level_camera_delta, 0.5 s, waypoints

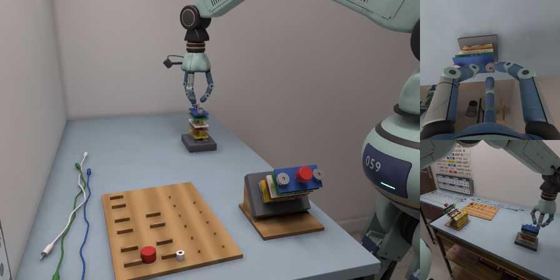R -45 251 1189, -1 100 1, 33 0 95, 26, tips 0 -21 147, 18 10 147, -18 10 146. Base. Camera 405, 0 32 95, 100 0 0

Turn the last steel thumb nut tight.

R500500500500500500486t500508500i492496500m506497500 B500500500
